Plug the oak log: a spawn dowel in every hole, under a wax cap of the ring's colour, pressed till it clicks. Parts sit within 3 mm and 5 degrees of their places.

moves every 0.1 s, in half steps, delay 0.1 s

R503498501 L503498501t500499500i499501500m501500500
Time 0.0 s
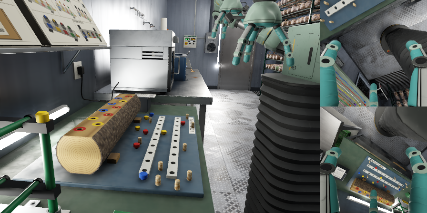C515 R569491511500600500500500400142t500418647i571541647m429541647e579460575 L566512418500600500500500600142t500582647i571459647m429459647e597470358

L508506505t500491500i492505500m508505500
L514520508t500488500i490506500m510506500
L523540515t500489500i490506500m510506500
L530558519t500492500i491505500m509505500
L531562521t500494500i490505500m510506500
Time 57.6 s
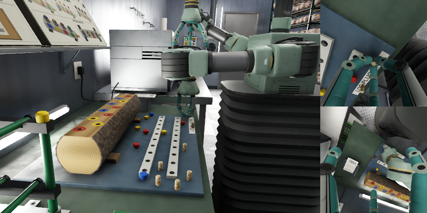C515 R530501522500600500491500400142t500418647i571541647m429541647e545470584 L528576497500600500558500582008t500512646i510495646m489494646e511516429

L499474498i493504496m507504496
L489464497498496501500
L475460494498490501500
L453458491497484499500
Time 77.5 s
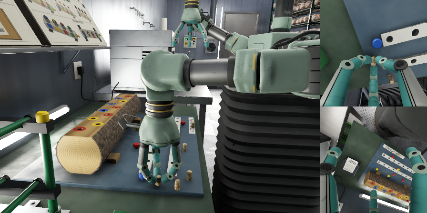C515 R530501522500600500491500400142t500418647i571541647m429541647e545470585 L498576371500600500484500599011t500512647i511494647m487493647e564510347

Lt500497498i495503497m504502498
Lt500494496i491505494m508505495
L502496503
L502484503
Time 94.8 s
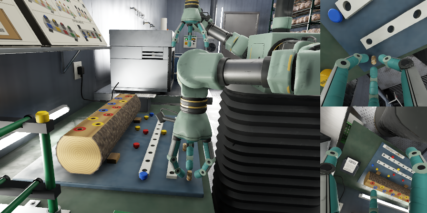C515 R530501522500600500491500400142t500418647i571541647m429541647e545470585 L517576377500600500509500600026t500521647i519490647m482490646e578510342

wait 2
Lt500496500i495502500m503501501
Lt500495500i495503500
Lt500495500i494503499m504502500
Lt500495500i494503500m505503500
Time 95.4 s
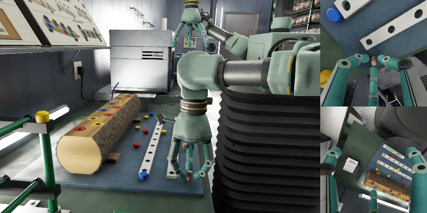C515 R530501522500600500491500400142t500418647i571541647m429541647e545470585 L517576377500600500509500600021t500518647i516491647m483490647e578511342

Lt500495500i495503500m505503500
Lt500495500i495503500m505503500
Lt500495500i495503500m505503500
Lt500498499i497502498m503502498
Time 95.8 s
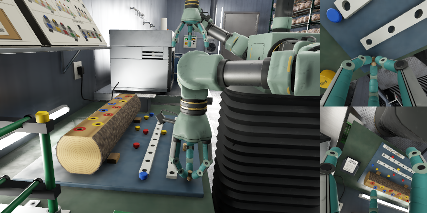C515 R530501522500600500491500400142t500418647i571541647m429541647e545470585 L517576377500600500509500600010t500513647i511494647m488493647e578511342

Lt500496497i493504496m507504496
Lt500494496i491505494m509505494
hold
L502486503m508504496
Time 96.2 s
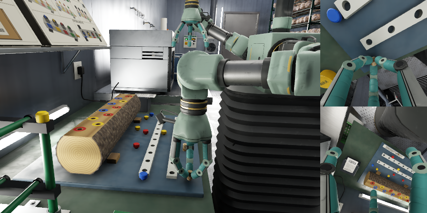C515 R530501522500600500491500400142t500418647i571541647m429541647e545470585 L517576377500600500509500600008t500512646i510495647m489494647e578511342

L502474503i492504496m507504496
L494466510500496500500
L486464520500490500500
L472464535499484498500
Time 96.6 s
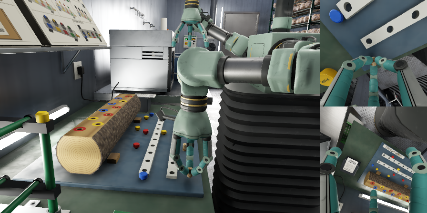C515 R530501522500600500491500400142t500418647i571541647m429541647e545470585 L517574377500600500509500600007t500512646i509495647m489494647e578510342

L459462552499478498500
L446458569499474498500
L433454584499470498500
L426452595499470498500
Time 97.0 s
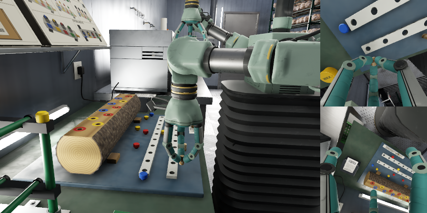C515 R530501522500600500491500400142t500418647i571541647m429541647e545470585 L511568384501600500498500600007t500512646i509495647m489494647e569508345

L422452600499468498500
L421454603500468500500e388468578
L421454605500468500500e394468584
L422456604500468500500
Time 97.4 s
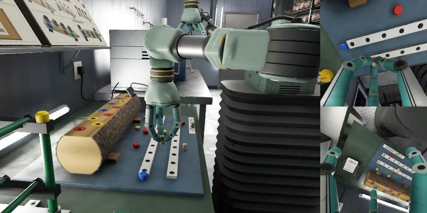C515 R530501522500600500491500400142t500418647i571541647m429541647e545470585 L498561399502600500481500598007t500512646i509495647m489494647e551504354

L422456607498468501500
L423458606499468503500
L422460607499468503500
L423464609499466503500
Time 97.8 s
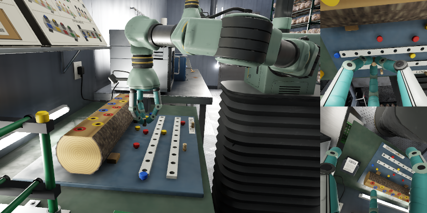C515 R530501522500600500491500400142t500418647i571541647m429541647e545470584 L485555415502600500464501593007t500512646i509495647m489494647e536499368

L423466609499466503500
L426470607499466503500
L431476599499468503500
L441482589499472503500
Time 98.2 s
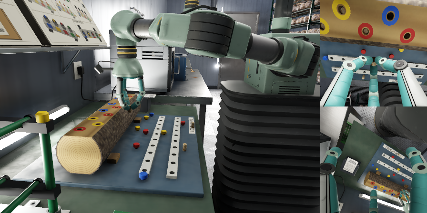C515 R530501522500600500491500400142t500418647i571541647m429541647e545470584 L471549432502600500447501585007t500512646i509495647m489494647e523496386

L449488575500476504500
L462492557500482504500
L472494542500486504500
L485496525501492502500
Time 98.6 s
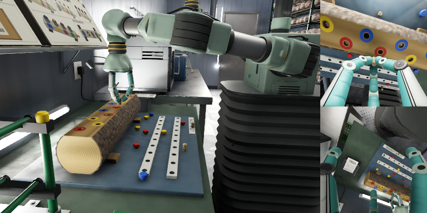C515 R530501522500600500491500400142t500418647i571541647m429541647e545470584 L462547445500600500435500576007t500512646i509495647m489494647e517495402

hold
hold
hold
hold
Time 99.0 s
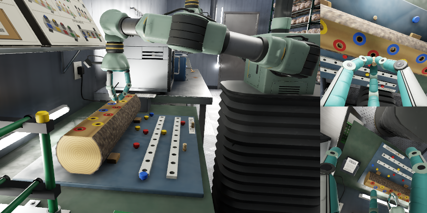C515 R530501522500600500491500400142t500418647i571541647m429541647e545470584 L459547449500600500433500574007t500512646i509495647m489494647e516495406

hold
hold
L503498498
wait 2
L503508498
L502520496
